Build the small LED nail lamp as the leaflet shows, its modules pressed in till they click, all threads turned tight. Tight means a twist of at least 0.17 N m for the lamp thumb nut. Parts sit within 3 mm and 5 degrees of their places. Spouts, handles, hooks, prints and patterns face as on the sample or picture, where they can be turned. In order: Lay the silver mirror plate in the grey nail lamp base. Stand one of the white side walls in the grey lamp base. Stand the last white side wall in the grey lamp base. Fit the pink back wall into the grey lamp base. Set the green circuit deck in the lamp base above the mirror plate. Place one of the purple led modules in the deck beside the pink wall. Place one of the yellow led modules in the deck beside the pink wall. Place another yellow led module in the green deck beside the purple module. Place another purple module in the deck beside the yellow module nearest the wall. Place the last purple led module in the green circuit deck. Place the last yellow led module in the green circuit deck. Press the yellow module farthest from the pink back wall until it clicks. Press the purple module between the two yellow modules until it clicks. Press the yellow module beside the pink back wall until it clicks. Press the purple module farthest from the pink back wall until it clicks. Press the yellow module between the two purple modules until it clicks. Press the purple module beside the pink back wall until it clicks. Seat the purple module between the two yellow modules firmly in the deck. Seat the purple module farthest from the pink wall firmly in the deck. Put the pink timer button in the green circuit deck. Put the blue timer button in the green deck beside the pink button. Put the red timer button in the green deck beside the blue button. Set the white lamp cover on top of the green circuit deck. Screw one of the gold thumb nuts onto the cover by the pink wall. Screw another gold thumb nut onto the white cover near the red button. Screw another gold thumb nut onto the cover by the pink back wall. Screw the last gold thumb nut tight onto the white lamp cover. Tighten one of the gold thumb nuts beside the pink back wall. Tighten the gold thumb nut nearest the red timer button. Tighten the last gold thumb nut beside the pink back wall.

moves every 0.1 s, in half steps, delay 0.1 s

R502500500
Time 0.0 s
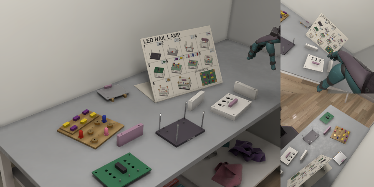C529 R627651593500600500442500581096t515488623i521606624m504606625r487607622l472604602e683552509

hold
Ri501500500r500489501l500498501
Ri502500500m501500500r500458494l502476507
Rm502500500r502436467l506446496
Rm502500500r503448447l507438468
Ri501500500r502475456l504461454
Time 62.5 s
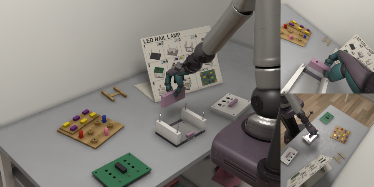C529 R540681575499600500433500574011t515533624i523559625m507559625r490542556l478541551e591555519

hold
hold
hold
hold
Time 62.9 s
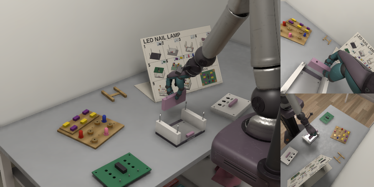C529 R541684576499600500433499574011t515533624i523559625m507559625r490542556l478541551e587556520

hold
hold
R502498498
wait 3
R501526496500502502500
R501550496502504502500
R501560496502504502500
R502552500504504501500
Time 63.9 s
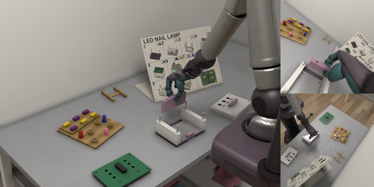C529 R541685575499600500434499575011t515533624i523559625m507559625r490542556l478541551e583558521

R504538499
R504526499502502502500
R502518500
R502514500
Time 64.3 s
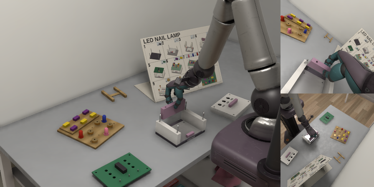C529 R541694575498600502435498576011t515533624i523559625m507559625r490542556l478541551e574562524

hold
Rt503519494m499490496r500501499
hold
hold
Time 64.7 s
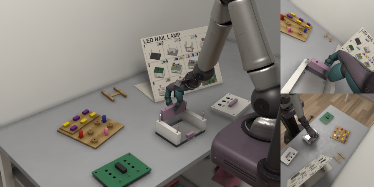C529 R541696575498600502435497576011t515533624i523559625m507559625r490542556l478541551e572563525

R502518500
R502538500
R502552500
R502552500
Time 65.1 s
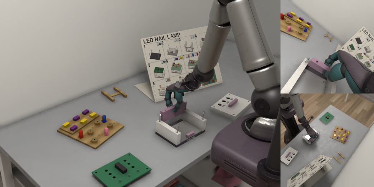C529 R541698575498600502435497576011t515533624i523559625m506559625r490543556l478541551e570565527

R502544500500500502500
R502534500
R502522500
hold
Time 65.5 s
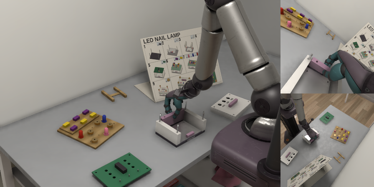C529 R541706575497600502435497576011t515533624i523559625m506559625r490543556l478541551e564571532

hold
hold
R502502500i499490497
R502496500
R501496504e497498495
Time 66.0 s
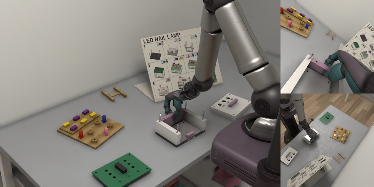C529 R541707575497600502435496576010t515533624i524559625m506559625r490543556l478541551e563571532

R500496508
R500498510
R500498510
R502498508
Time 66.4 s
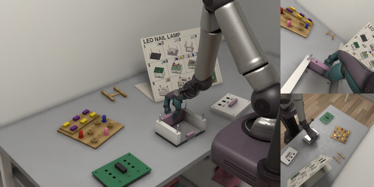C529 R540706576497600502435497576011t515533624i524558626m507559625r490543556l478541551e563571532

hold
R502500502
R504500497
hold
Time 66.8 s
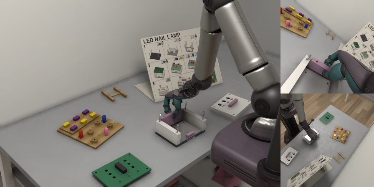C529 R540707577497600502435497576011t515533624i524559626m507559626r490543556l478541551e563572533

R502502498
hold
hold
hold
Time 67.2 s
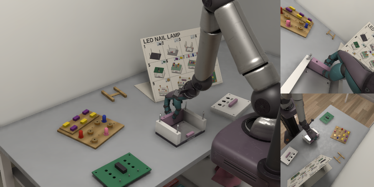C529 R540707577497600502435497576011t515533624i524559626m507559626r490543556l478541551e563572533

hold
R502496500
hold
R502496498
R500496498500498500500
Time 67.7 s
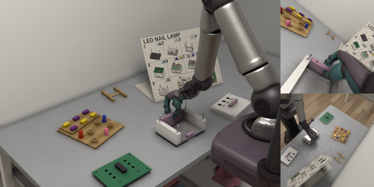C529 R540707577497600502435497576011t515533624i524559626m507559626r490543556l478541551e563572532

hold
R500498498
hold
hold
R502502500
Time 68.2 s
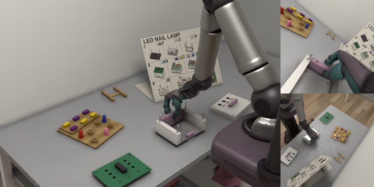C529 R540707576497600502435497576011t515533624i524559626m507559626r490543556l478541551e563572532

hold
R502504502500502502500
hold
hold
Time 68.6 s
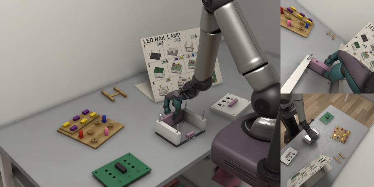C529 R540707576497600502435497576011t515533624i524559626m507559626r490543556l478541551e563572533

hold
R504504497505500505500
R507506494510500510500
R507506494
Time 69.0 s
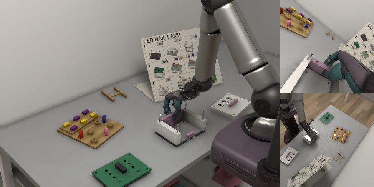C529 R540708576496600503435495576011t515533624i524559626m507559626r490543556l478541551e562572533

hold
hold
hold
hold
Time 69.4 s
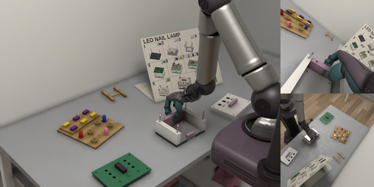C529 R541708576493600506435491576011t515533624i524559626m507559625r490543556l478541551e560574533

R502498500
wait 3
R502500500t502516495i498492497m499491496
Rt501507498i499496499m500496498
Rt500499500i500501500m500501500
Rt500497500i500503500m500503500
Rt500496500i500504500m500504500
hold
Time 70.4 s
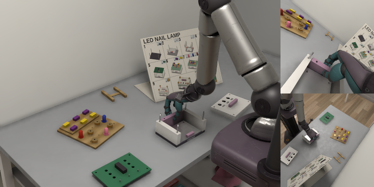C529 R541708576493600506436491576014t515531624i524560626m507561626r490543556l478541551e560574533

Ri500504500m500503500r500500501l500500501
Rt500501500i500502500m500501500r500500503
Rt500501500r500499504l500498505
Rr500498507l500499503
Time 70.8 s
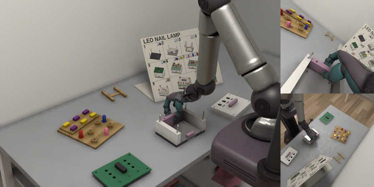C529 R541708576493600506436491576021t515529624i524565626m507564626r490543557l478542552e560574533

Rr500499504l501497504
Rr499501504l501498503
Rr500500502
Rr500500502
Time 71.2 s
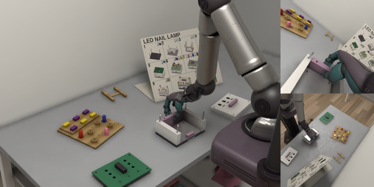C529 R541708576493600506436491576020t515529624i524565626m507564626r490542563l479538557e560574533

Rl500501501
Rr500500501
Rt500493502i499509502m499493495
Rt499479502i497524502m498482480
Rt500466500i493534499m499479462r500499501l500500501
Rt500466497i494531496m502486460
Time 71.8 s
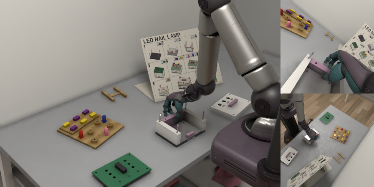C529 R541708576493600506436491576033t515517627i523581628m504551613r490541565l479539559e560574533

Rt501477496i494519495m502497470
Rm500501486
Rm500501494
Ri499501500
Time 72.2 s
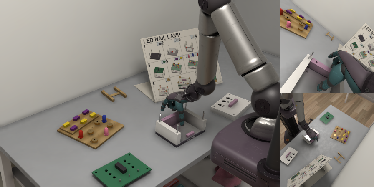C529 R541708576493600506436491576070t515489623i516605624m506543576r490540566l478539559e560574533

hold
hold
hold
hold
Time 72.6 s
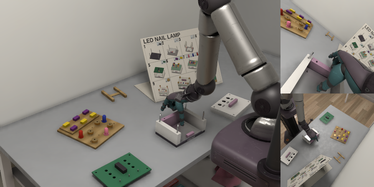C529 R541708576493600506436491576071t515488623i515606624m506543575r490540566l478539559e560574533

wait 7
R500478500t500518502i500489502
R494454499
R479424498t500516501i500487501
R460408494498498502500t500504500i500489500
R434408487495498503500t500502500i500499500
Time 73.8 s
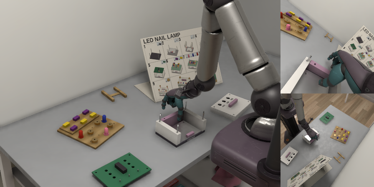C529 R540702576492600506436490576049t516505625i515594626m506543575r490540566l478539559e564569530

R410418477493498504500t500509500i500494501m500500499r500500499l501500499
R393438465493498504500t500503500i500497500r499500500l501500500
R386460450491498504500t500505500i500493500r500500499
R386482431491498506500t500511499i501488499m500500497r500500497l500501498
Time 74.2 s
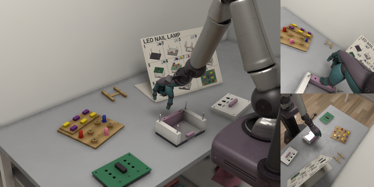C529 R527689573491600503435492576039t515511625i515587626m506543574r490540566l479539559e571561519

R392496420489498506500t499500500i500501500m500500501r500500501l500500501
R404510407489498506500t500495500i500503500m500500501r500500501l500500501
R414520397489498506500
R424528389489498506500t500495500
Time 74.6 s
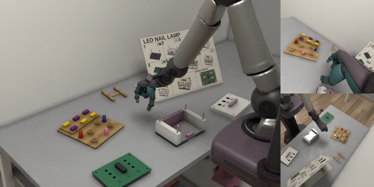C529 R509687561488599497434494575035t515513625i515583626m506543574r490540566l479539559e565562512

R436532384491500506500
R449536378491500506500
R459538376491498506500
R470540373491498506500e456528415
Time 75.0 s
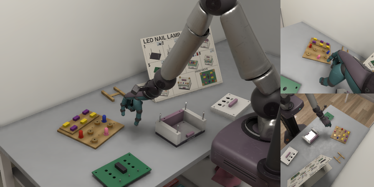C529 R497692543485599492434496575041t515508625i515585626m506543574r490540566l479539560e556565501

R478542372491498504500e462530412
R486542370493498504500e467530409
R493542373493500504500e474530411
R502542387495500503500e478530421
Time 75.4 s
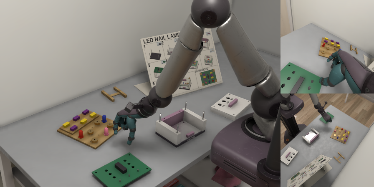C529 R492699522483598487433498575041t515508625i515585626m506543574r490540566l479539560e549570487

R507538403495500503500e482530430
R508534427e485526448
R508528449496498503500e487524464
R505518473e490516480
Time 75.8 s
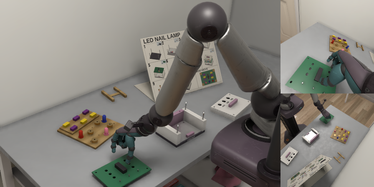C529 R492706505481597484433500575041t515508625i515585626m506543574r490540566l479539560e546574475

R504510487e494508491
hold
hold
hold
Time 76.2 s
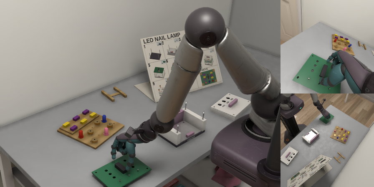C529 R492708502481597483433500574041t515508625i515585626m506543574r490540566l479539560e545576473

R504508499
R504518499
R504526499
R502526500
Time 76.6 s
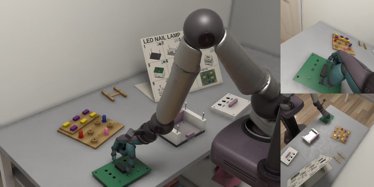C529 R492710501481597483433500574041t515508625i515585626m506543574r490540566l479539560e544577473

R502520500
hold
hold
Rt500505500i500497500
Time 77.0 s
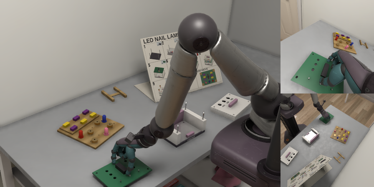C529 R492713501481597483433500574041t515508625i515585626m506543574r490540566l479539560e541580474

hold
hold
Rt500504500i500497500
Ri500496500
hold
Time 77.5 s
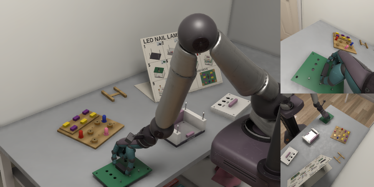C529 R492713501481597483433500574035t515513625i515582626m506543574r490540566l479539560e541580474

Rt500503500i500495500
Rt500504500i500495500
Rt500504500i500494500
Rt500501499i500497499
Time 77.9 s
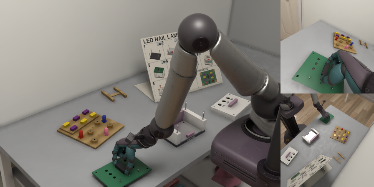C529 R492713501481597483433500574030t515515625i515577626m506543574r490540566l479539560e541580474

Rt500506499i500492499m500500499r500500499l500500499
Rt501512498i501488497m500500497r500500497l501500497
Rt501514498i501487498
Rt501515498i501487498m500500497r500500497
Rm500500497r500500497l501500497
Rm500500497
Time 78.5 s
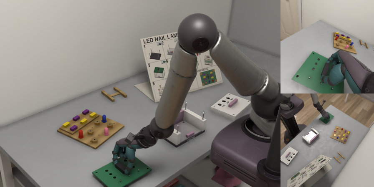C529 R492713501481597483433500574028t515516624i515574625m506544571r490540563l479539557e541580474

Ri502486497m500500497r500500497
Rm500500497r500500497l500500498
hold
Rm500500497r500501497l500501498
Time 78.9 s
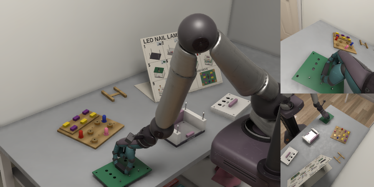C529 R492713501481597483433500574027t515517624i515574625m506544568r490540560l480539554e541580473

hold
R502496502
Rt501514498m500501498r499501499l500501499
hold
hold
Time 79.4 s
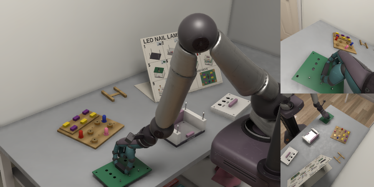C529 R492713502481597483433500574028t515517624i515574625m506544564r490541557l479541552e541580474

R502476502r500502499l500501499
R501454506
R499432525
R496422550
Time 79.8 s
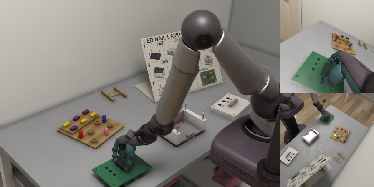C529 R492709502481597483433500574028t515517624i515574625m506545563r490543556l478542551e543578474

R493422579
R494426603
R500436620
R506444629
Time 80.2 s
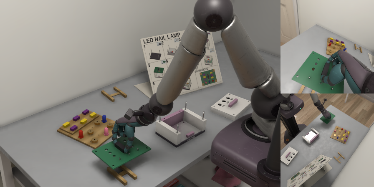C529 R491697514481597483433500574028t515517624i515574625m506545563r490543556l478542551e551569483

R515452634
R525456634
R537460633
R549464631
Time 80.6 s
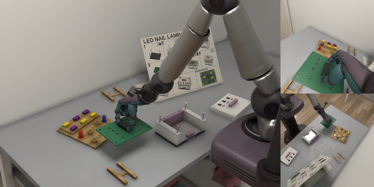C529 R493690535481597482433500574028t515517624i515574625m506545563r490543556l478542551e558564502

R562468626
R577472619500502500500
R591476608
R605480595
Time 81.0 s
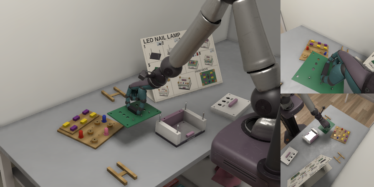C529 R501686553481597483433500574028t515517624i515574625m506545563r490543556l478542551e571561520

R616486581
R621490565
R617498546
R606504530
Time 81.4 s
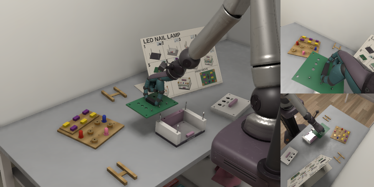C529 R520684568481597483433500574028t515517624i515574625m506545563r490543556l478542551e590561532

R582510514
R558514505
R533512502
R516508499
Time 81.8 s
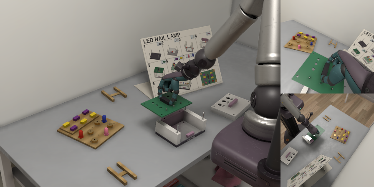C529 R533685570481597483433500574028t515517624i515574625m506545563r490543556l478542551e604562536

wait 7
R502498498
hold
hold
R521498494
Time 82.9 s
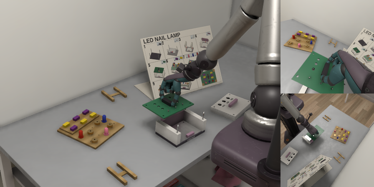C529 R534686570481597483433500574028t515517624i515574625m506545563r490543556l478542551e605562537

R543500489e531496492
R567502487e547494489
R576508485
R567516487500500498500
